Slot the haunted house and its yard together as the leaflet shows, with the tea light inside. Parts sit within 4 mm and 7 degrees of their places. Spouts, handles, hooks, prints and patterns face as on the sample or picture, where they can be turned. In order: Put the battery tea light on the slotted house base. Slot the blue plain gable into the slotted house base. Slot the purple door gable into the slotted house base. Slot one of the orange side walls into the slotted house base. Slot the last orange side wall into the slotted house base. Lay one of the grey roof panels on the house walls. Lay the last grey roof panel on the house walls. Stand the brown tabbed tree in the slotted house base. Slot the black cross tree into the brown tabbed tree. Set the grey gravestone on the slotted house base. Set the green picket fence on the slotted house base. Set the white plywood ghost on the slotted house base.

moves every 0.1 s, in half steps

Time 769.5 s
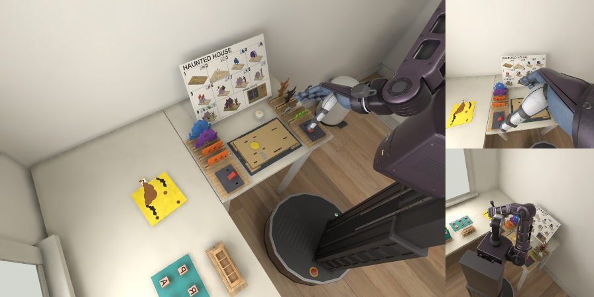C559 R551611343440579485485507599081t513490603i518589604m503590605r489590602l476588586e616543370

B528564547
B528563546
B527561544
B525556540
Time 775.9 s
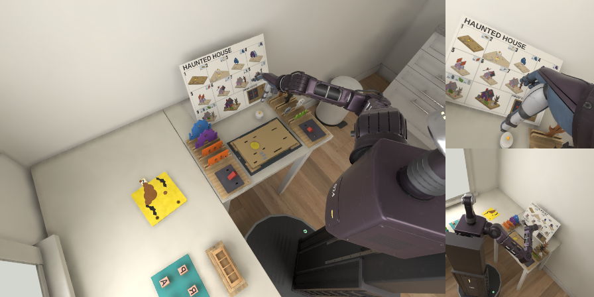C559 R544682432461592510467476591081t513490603i518589604m503590605r489590602l476588586e634653388

R545500523494516485500e515470510
R534498517494512489500e511478508
R523498512495508493500e507484505
R513498506497504495500
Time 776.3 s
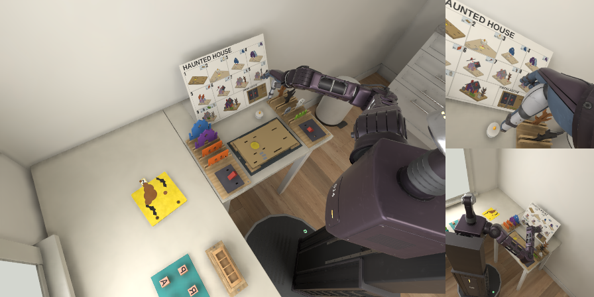C559 R551682436469595508473483595081t513490603i518589604m503590605r489590602l476588586e636649389

R506500501
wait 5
R498498498
hold
hold
hold
hold
Rr500497501
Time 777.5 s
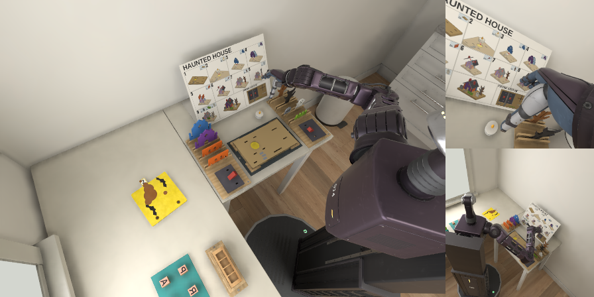C559 R552682437470595508474484595081t513490603i518589604m503590605r489590602l476588586e636648389

Ri501500500m501500500r500480500l501490505
Ri502500500r501451484l504464503
Rm502500500r502449462l506447484
Rr502468457l505458462
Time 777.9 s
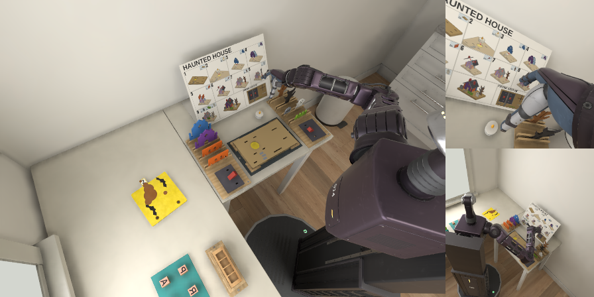C559 R552682437470595508474484595081t513490603i520589604m505590605r491536577l481541581e636648389

Rl502482463
Rl501498481
Rr500500498
R498502498t500508501i500490501m500492500r500500497l500500497
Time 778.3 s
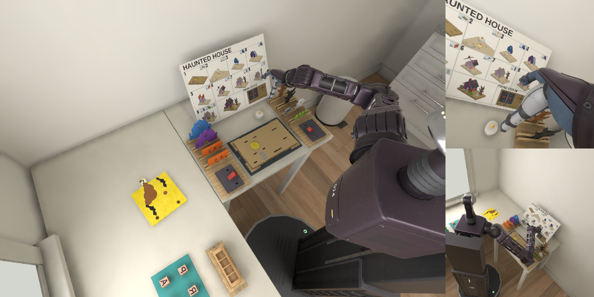C559 R552682437470595508474484595081t513490603i520589604m505589605r492533558l482532553e636648389

R498508498502500498500t500512501i500487501m500488500
R498518498505502497500t500508501i500494501m500488500
R500534498505502495500t500505500i500496500m500495500
R504552499503502492500i500499500
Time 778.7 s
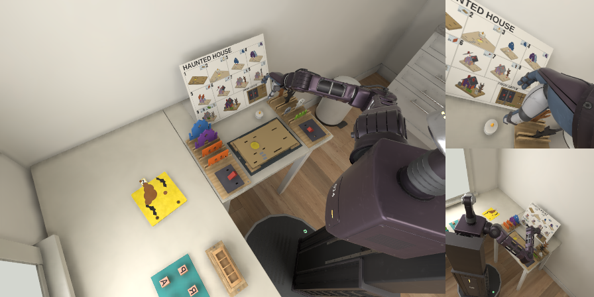C559 R553686437473596511474482595065t513500605i520578606m505577605r492533556l482533550e636650389

R510572500499500494500t500514501i500492500m500495500r500501498l500500499e497516491
R514586500491498495500t500502500i500501500m500499500r500501500
R512594500482496497500t500514499i500494500m500492499r500500499
R506590501476494498500t500496499i500502499m500501500r500500501
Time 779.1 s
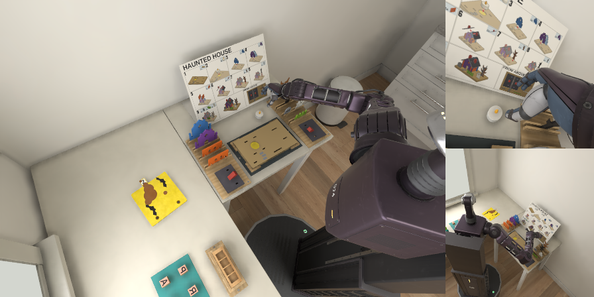C559 R555703437475597503472490596050t513510605i520573606m505572605r492534555l482533550e635653387

R496576499478494499500l501500500
R492558499484494500500t500492500i500503500
R490538497
R492522497
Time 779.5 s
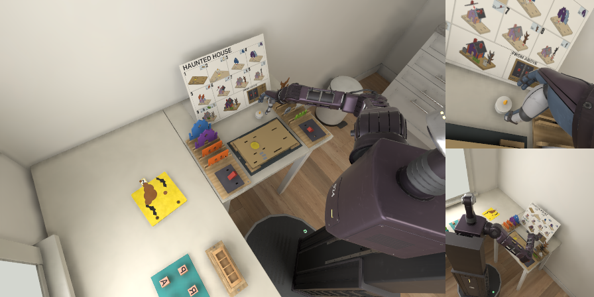C559 R554714437476597493469499595060t513503604i520576605m505575605r492534556l482533550e631654388

hold
R498502498
hold
hold
R496512497498500500500t500503500i500499500m500498500
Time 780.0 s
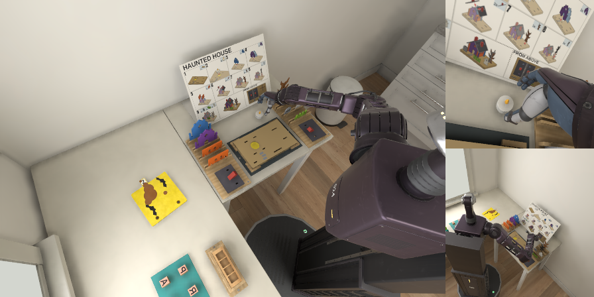C559 R554715436476597493469499595060t513503604i520576606m505575605r492534556l482533550e631655388

R492526497t500505500i500496500m500495500
R489540494t500505500
R487542494t500505500i500496500m500495500e479522495
R489536494t500504500i500496500m500495500
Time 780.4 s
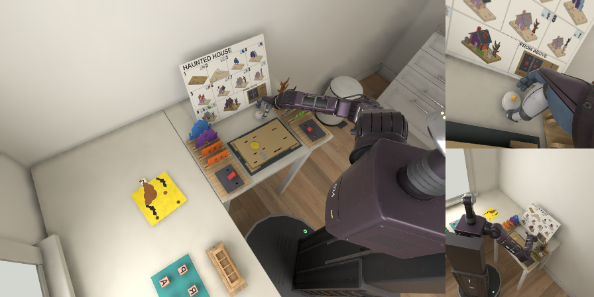C559 R552722436476597492469500595049t513509605i520571606m505570605r492534556l482533550e628659387

R492524497t500504500i500496500m500495500
Rt500504500i500496500m500495500
R498504498t500504500i500495500m500495500
R498500498t500504500i500495500m500495500
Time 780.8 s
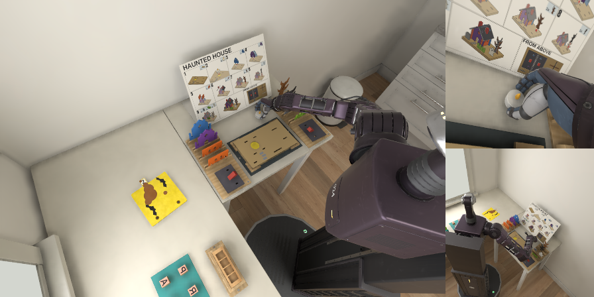C559 R551725436476597492469500595039t513513605i520566606m505563605r492534556l482533550e626661386

Rt500504500i500495500m500495500
Rt500504500i500495500m500495500
Rt500499500i500494500m500499500
Ri500494500
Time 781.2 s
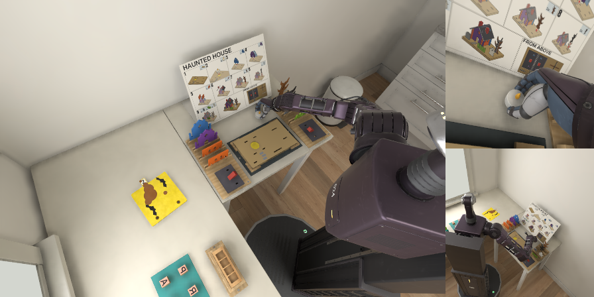C559 R551725435476597492469500595035t513513605i520560606m505561606r492534556l482533550e626661386

Rt500504499i500499499m500497499
Rt501512498i500498499m500495498r500500498l500500499
Rt501515498i500497499m500494498l500500498
Rt501512498r500500497
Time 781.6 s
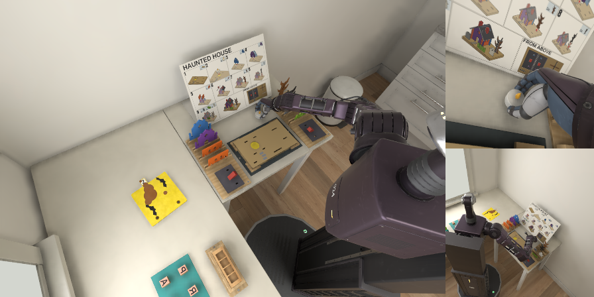C559 R551725435476597492469500595032t513516604i520560605m505560605r492534554l482533548e626661386

Ri499494499l501500498
Rt500511498m500494498r500500498l501500498
Rt500512498r500500498
Rm500493498r500500498l500500498
Rr500500498l500500498
Rt500513498r500500498
Rr500500498l500501498
Rt501514497r500501498
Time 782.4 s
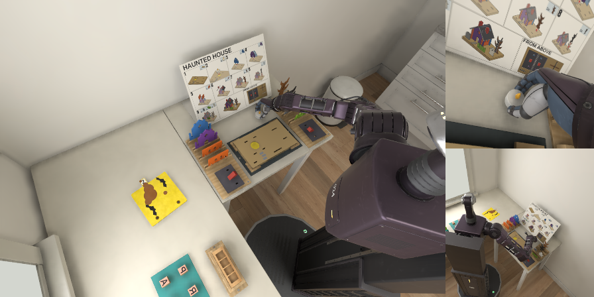C559 R551725435476597492469500595032t513516604i520560605m506560605r492534549l482533544e626661386

R500492498e500492500
R500482498i499493499l500501499e500482500
R498470498m499492498r499501499e500468500
R498460498t501514497i499493498e500458502
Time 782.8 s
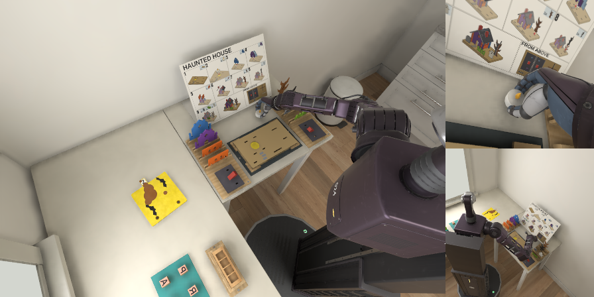C559 R551722435476597492469500595031t513516604i520560606m505560605r492535548l482534543e626658386

R498448498t501515497l500501500e502452502
R500442498r500501499e504448503
R500442498e504448503
R500450500e500450502
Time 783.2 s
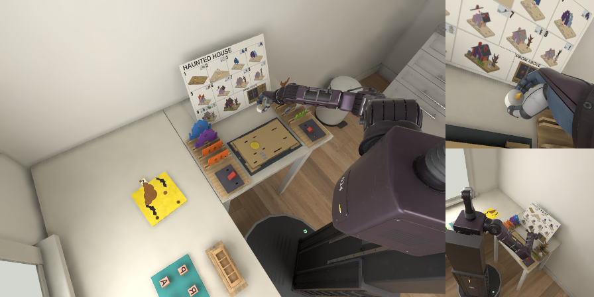C559 R551711435476597492469500595031t513516604i520560605m505559605r491536547l482535543e627648387

R498452498e500452502
R498456498e498454500
R498452498e500452500
R500452498e500452500
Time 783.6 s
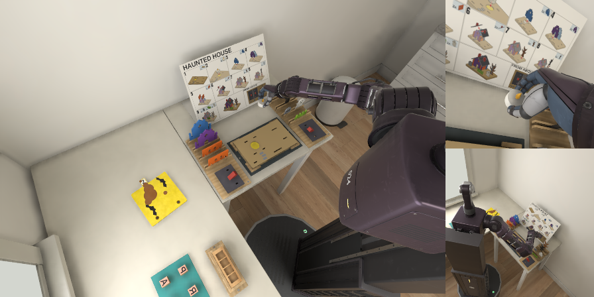C559 R551702435476597492469500595031t513516604i520560605m505559605r491536547l482535543e626639387

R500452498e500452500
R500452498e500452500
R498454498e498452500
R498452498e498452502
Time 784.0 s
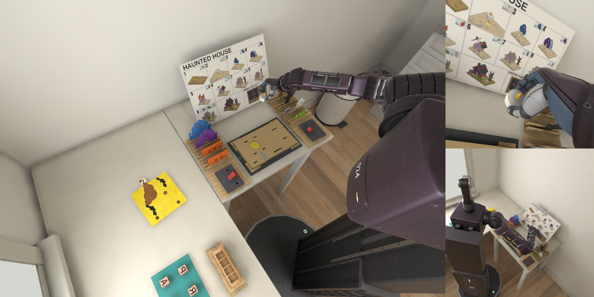C559 R551693435476597492469500595031t513516604i520560605m505559605r491536547l482535543e626630387

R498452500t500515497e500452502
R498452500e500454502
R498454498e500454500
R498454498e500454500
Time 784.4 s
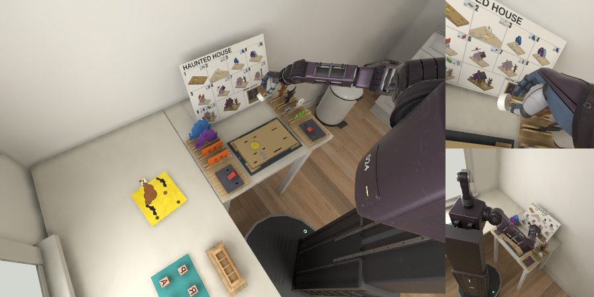C559 R551684435476597492469500595017t513526603i519555604m505554604r491536547l482535543e626621387

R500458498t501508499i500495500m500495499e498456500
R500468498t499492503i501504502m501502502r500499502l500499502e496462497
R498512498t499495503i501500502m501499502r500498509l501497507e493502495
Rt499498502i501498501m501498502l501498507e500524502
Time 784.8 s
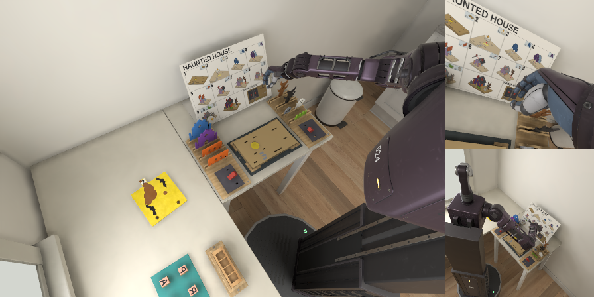C559 R551679436476597492469500595016t513526604i520555605m505552605r492535550l482534545e626615386

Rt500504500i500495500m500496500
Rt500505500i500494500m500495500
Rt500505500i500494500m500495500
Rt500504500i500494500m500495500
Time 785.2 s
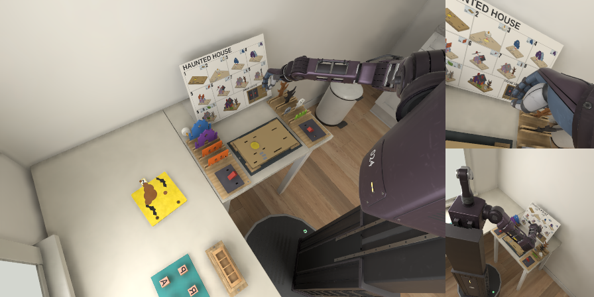C559 R551682436476597492469500595005t513530604i520548606m506547605r491534556l482533550e626618387

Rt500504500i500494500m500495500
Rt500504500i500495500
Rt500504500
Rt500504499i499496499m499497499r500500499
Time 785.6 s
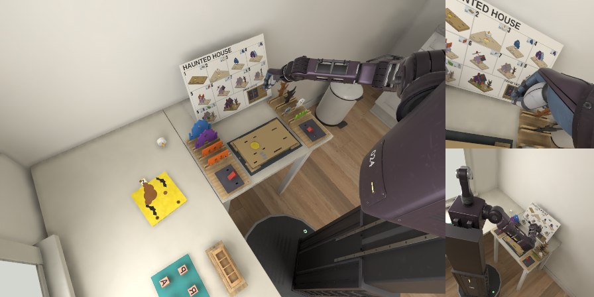C559 R551682435476597492469500595000t513534605i520543606m506543606r491534556l482533550e626618387

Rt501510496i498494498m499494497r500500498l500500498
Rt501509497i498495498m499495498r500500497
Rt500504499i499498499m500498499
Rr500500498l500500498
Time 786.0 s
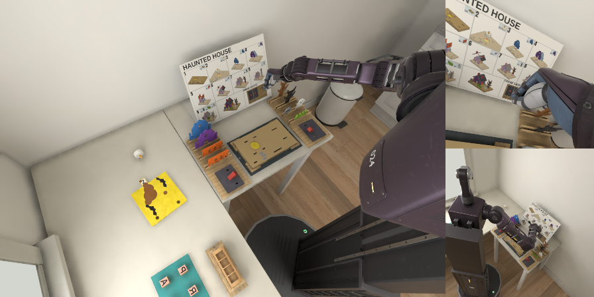C559 R551681435476597492469500595000t512535605i519540605m505541605r492534553l482533548e626618387

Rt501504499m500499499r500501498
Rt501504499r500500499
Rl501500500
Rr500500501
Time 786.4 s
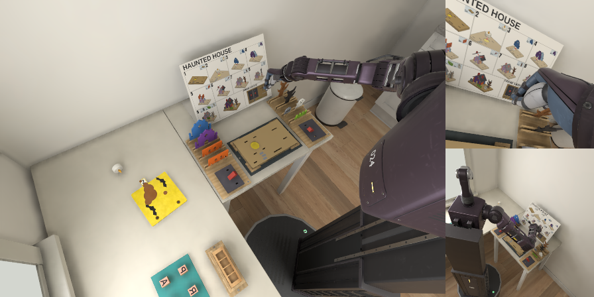C559 R551681435476597492469500595000t512534605i519540605m505541605r492534552l482533547e626618387

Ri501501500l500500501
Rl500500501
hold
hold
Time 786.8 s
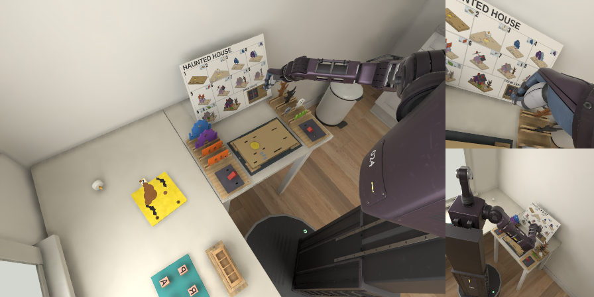C559 R551681435476597492469500595000t512534605i520540605m505541605r492534553l482533548e626618387

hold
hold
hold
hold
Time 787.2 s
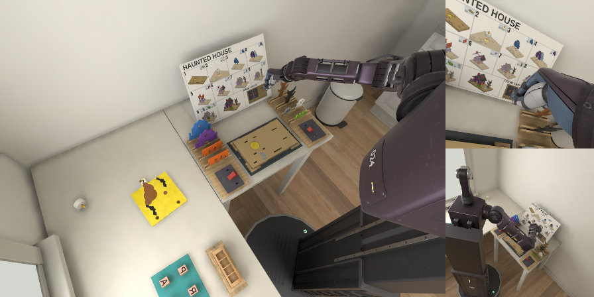C559 R551681435476597492469500595000t512534605i520540605m505541605r492534553l482533548e626618387

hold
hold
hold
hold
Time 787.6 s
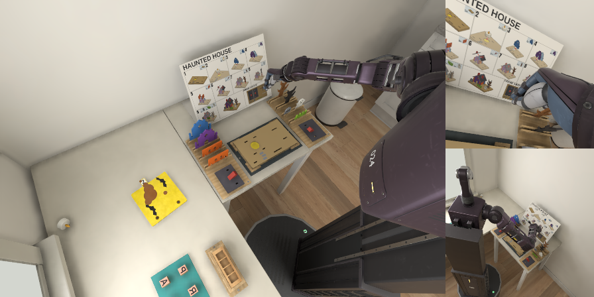C559 R551681435476597492469500595000t512534605i520540605m505541605r492534553l482533548e626618387

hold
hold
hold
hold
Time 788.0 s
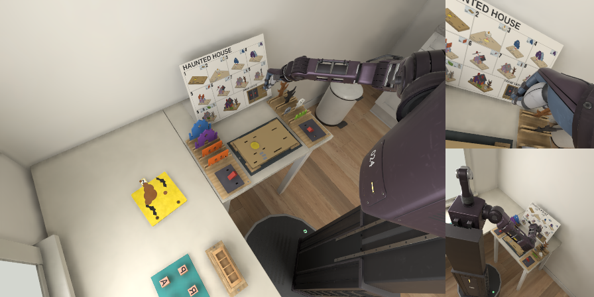C559 R551681435476597492469500595000t512534605i520540605m505541605r492534553l482533548e626618387

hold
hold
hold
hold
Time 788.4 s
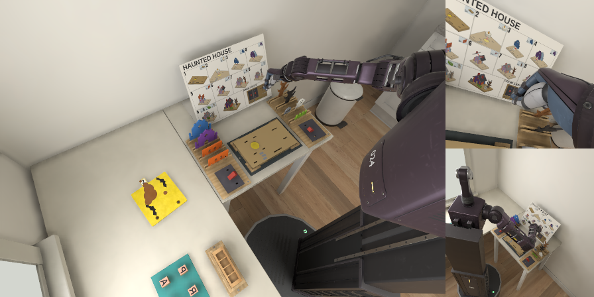C559 R551681435476597492469500595000t512534605i520540605m505541605r492534553l482533548e626618387

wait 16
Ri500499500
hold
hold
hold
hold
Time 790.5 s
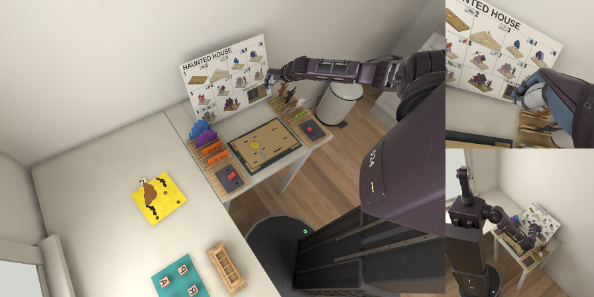C559 R551681435476597492469500595000t513535605i521541605m505542605r492534553l482533548e626618387

R501500492t500503499i499499500m500499500
R506500487t500495500i501507501m501508501r500500501l500500501
R512502474t500481501i501521502m501517501r500500502
R520504463t500473500i502527501m501526501l500500501
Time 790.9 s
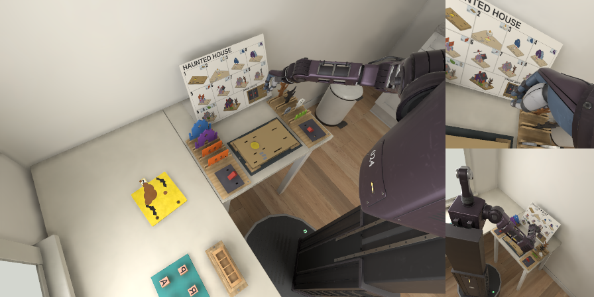C559 R552682433476597492469500595006t513529605i521546607m506549606r492534554l482533548e628618385

R526506449t500477499i500523499m500520499l500500501
R531508444t500487499i498515497m499515499r500500501
R528508446l501500501
R523506453i499504499r500499501
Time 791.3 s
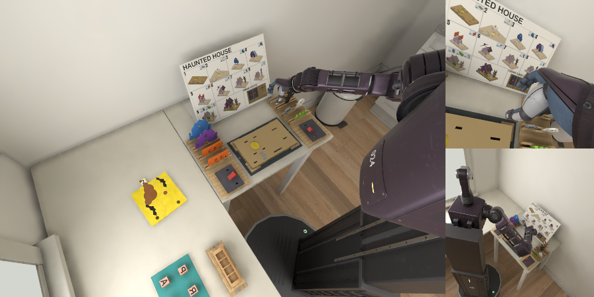C559 R559683422476597492469500595052t512507605i520572606m505572605r492534555l482533550e635620379

R515504468
R509504479
hold
hold
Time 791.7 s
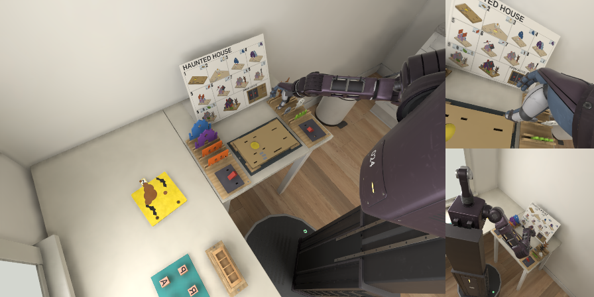C559 R560684419476597492469500595053t512507605i520572605m505572605r492533556l482533550e638621375

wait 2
B497497501
B492493502
B486487504
B481481505
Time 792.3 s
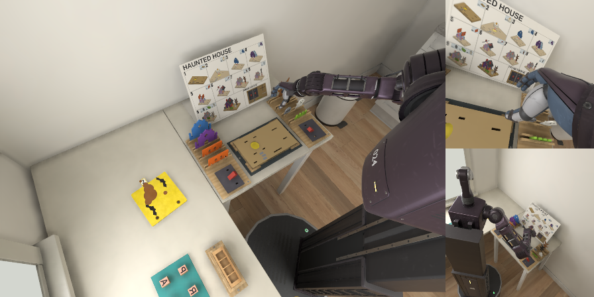C559 R562684420476597492469500595053t513507605i520572605m505572605r492533556l482533550e641621377

B475476507
B470471509
R500498498 B466466510
B462462511
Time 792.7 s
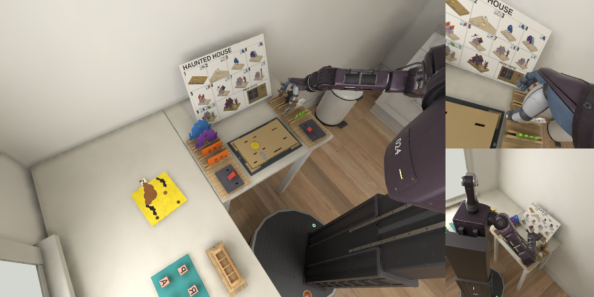C559 R574684427476597491466500594053t513507605i520572605m505572605r492533556l482533550e653621386

B458458512
B454455514
B451452514
B449450515
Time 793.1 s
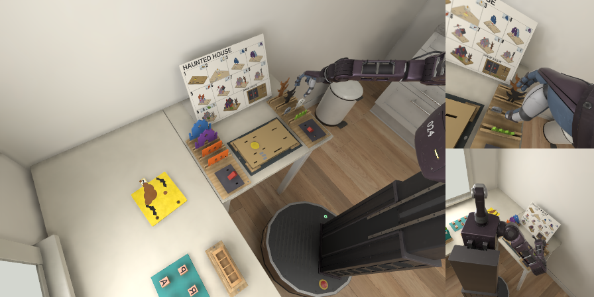C559 R592684438477597490463500593053t513507605i520572605m505572605r492533556l482533550e673621400

B448449515
B447448515
B446447515
B447447516
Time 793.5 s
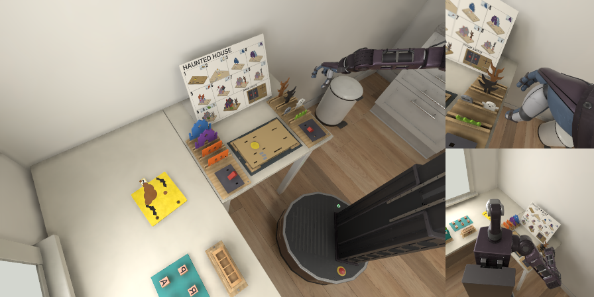C559 R613684452477597489459500591053t513507605i520572605m505572605r492533556l482533550e695621417

B447448516
B449450515
B451452514
B453453514
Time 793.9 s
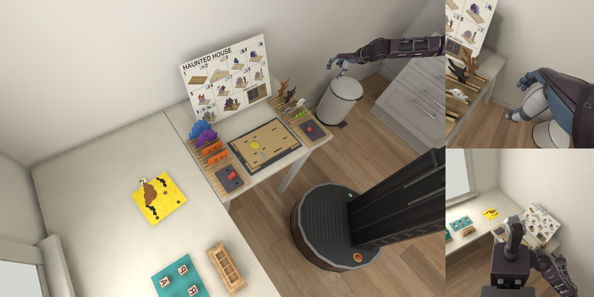C559 R632684467477597488455500589053t513507605i520572605m505572605r492533556l482533550e716621435

B456457513
B460461511
B464465510
B468469509
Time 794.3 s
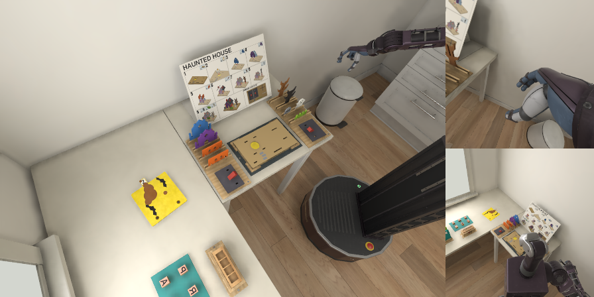C559 R646684478478597488452500588053t512507605i520572605m505572605r492533556l482533550e732621450

B474474508
B479479506
B484484505
B489490503
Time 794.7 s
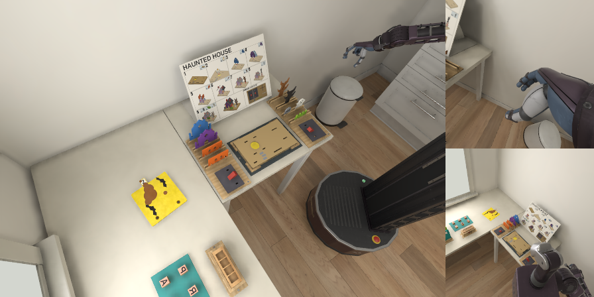C559 R655684486478597487450500587053t512507605i520572605m505572605r492533556l482533550e740621459

hold
hold
hold
hold
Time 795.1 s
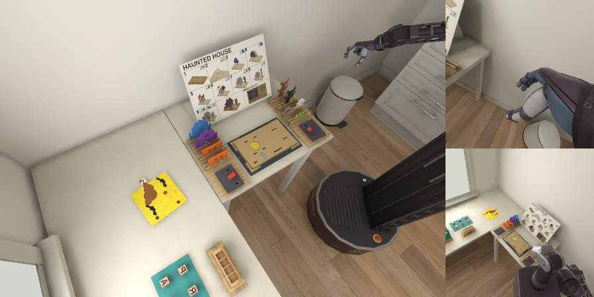C559 R656684486478597487450500587053t512507605i520572605m505572605r492533556l482533550e741621459

hold
hold
hold
hold
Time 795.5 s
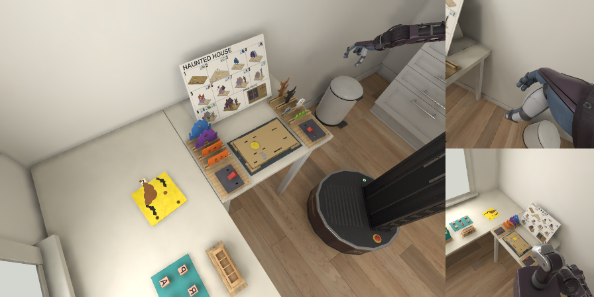C559 R656684486478597487450500587053t512507605i520572605m505572605r492533556l482533550e741621460

hold
B501500502
B505502508
B510504517
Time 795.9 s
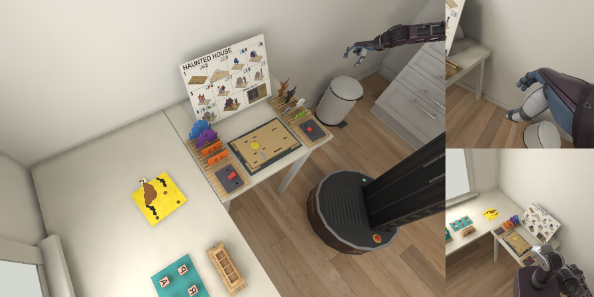C559 R655684486478597487449500586053t512507605i520572605m505572605r492533556l482533550e740621460

B516506527
B522507536
B528509546
B532512554
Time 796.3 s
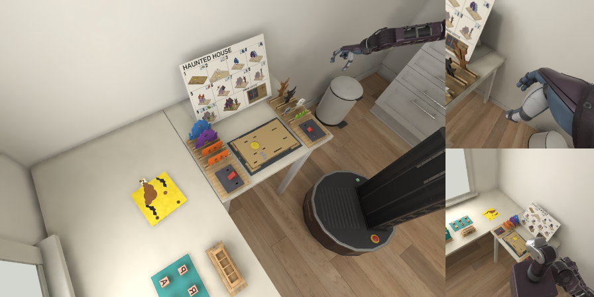C559 R635684476479597485441500581053t512507605i520572605m505572605r492533556l482533550e722621458

B536514562
B539515567
B542517573
B546519579
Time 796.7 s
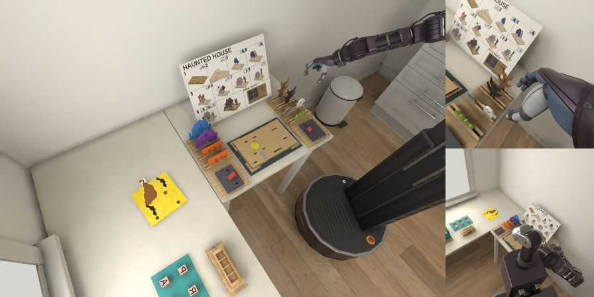C559 R605684456482597482429500570053t512507605i520572605m505572605r492533556l482533550e689621451

B548519582
B548519584
B549520585
B550521587
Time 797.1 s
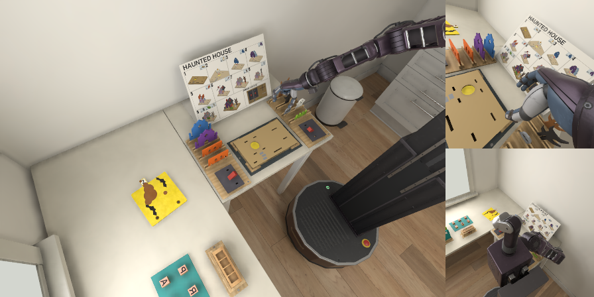C559 R562684412488597477413500548053t513507605i520572605m505572605r492533556l482533550e649621433

B549520584
B547519582
B545518578
B543517573
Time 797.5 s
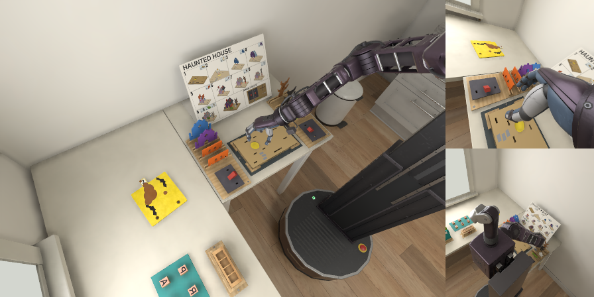C559 R536684365494597476404500527053t513507605i520572605m505572605r492533556l482533550e616621406

B541516569
B537514562
B532512555
B527510547
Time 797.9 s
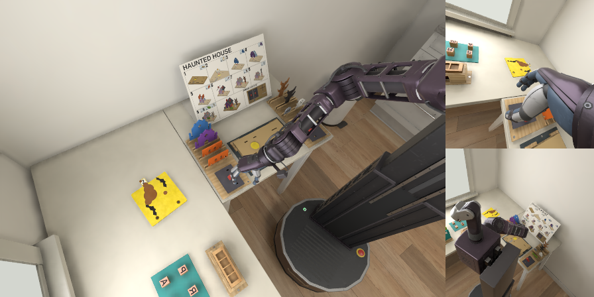C559 R524684326498597475400500508053t513507605i520572605m505572605r492533556l482533550e595621380

B522508538
B517506529
B511504519
B505502509
